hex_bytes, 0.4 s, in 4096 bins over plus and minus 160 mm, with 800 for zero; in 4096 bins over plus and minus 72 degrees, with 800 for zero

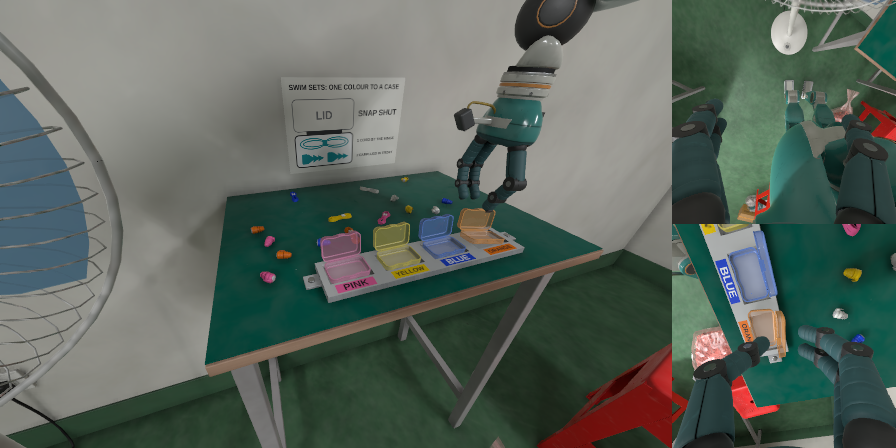R 242 169 373, -7 100 -1, -16 0 99, 31, tips 0 -25 145, 12 24 147, -12 23 147. L -227 -71 -103, 0 100 0, 70 0 71, 126, tips 0 75 145, 12 -74 147, -12 -74 147. Base. Head -45 31. Camera 246, 0 51 86, 100 0 0

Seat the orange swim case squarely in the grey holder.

7EE7FE93A800800800BF1800800800800800800800800800800800800800800800000800800800800800800800800800800800800800800
